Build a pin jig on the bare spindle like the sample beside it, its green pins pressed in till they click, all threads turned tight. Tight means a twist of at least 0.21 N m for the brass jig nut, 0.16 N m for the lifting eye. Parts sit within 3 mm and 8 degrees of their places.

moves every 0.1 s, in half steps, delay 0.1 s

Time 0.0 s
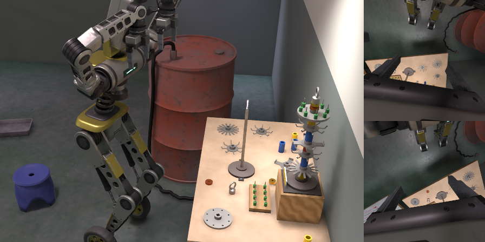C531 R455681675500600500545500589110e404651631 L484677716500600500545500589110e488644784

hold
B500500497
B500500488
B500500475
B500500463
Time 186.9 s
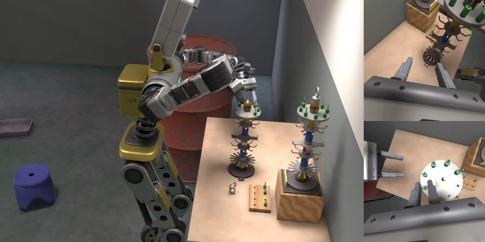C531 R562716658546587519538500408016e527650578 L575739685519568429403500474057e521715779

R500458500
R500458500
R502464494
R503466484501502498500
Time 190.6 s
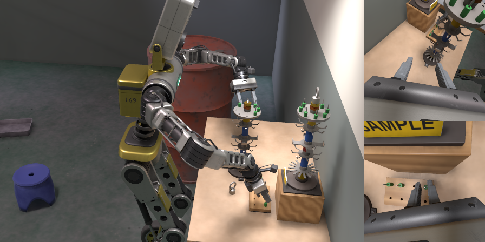C531 R584786585550587507513500401016e511700542 L575739685519568430403500474057e521715779

R500504500
hold
R500500500500500500484
hold
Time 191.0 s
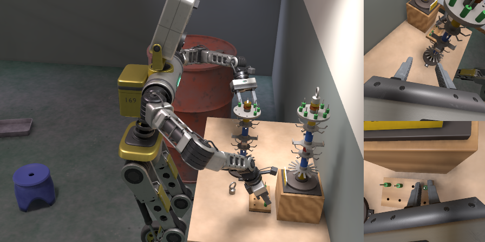C531 R584788585550586507513500401016e511701542 L575739685519568429403500474057e521715779

hold
hold
hold
hold
R500482500
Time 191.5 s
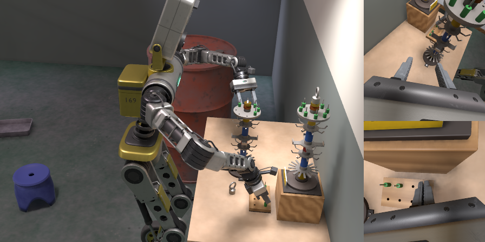C531 R584788585550586507513500401002e511701542 L575739685519568429403500474057e521715779

R500462500
R500458500
R500464500e497478497
R499464502
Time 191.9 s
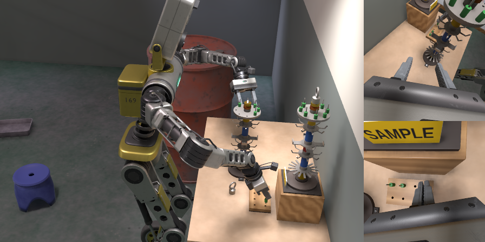C531 R584782585550586507513500401002e509698541 L575739685519568429403500474057e521715779

R498458508
R491438523
R486420535
R485412544e499462502
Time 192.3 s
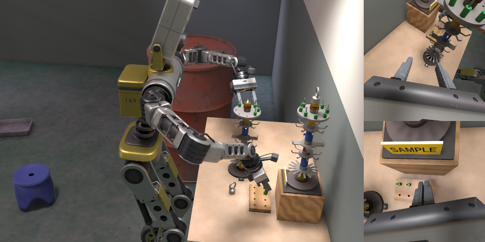C531 R583772587550586507513500401002e508693540 L575739685519568430403500474057e521715779

R484410547e505458506
R484410549e509460511
R482412549
R483412551
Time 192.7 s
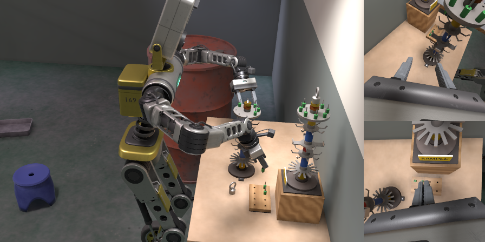C531 R580751597550586507513500401002e508684540 L575739685519568429403500474057e521715779

R485412552
R487412552e519450526
R486412554
R486412556
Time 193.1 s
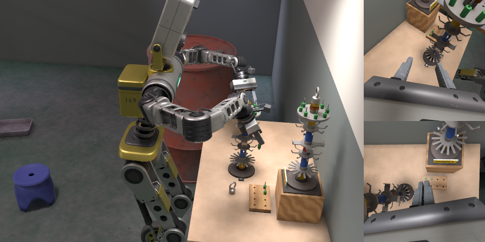C531 R576732609550586507513500401002e511675544 L575739685519568430403500474057e521715779

R486414556
R483416558
R480422561e518444547
R478432569
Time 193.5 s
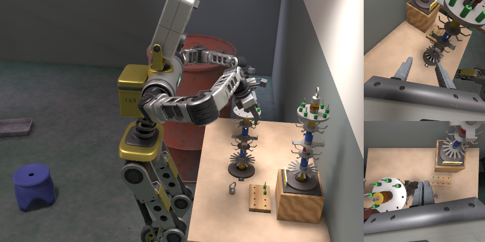C531 R572712621550586507513500401002e515664552 L575739685519568430403500474057e521715779

R477446572
R482476555
R489504530
R495524511500500500500
